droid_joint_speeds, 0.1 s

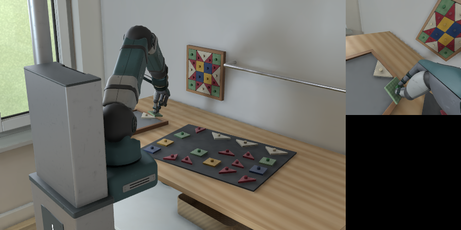R joints -39 50 75 23 29, 580 467 74, -21 20 -96, 95 28 -15, 2, tips 15 33 125, 16 55 127, 7 44 69. Torso joints 572. Base. Camera -555 -965 710, 61 71 -34, 76 -65 0

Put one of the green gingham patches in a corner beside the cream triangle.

[-0.01, 0.12, -0.15, 0.03, 0.01, 1.00, 0.000, 0.000, 0.000, 0.000, 0.000, 0.000, 0.000, 0.000, 0.000, 0.000, 0.000, 0.000, 0.00]
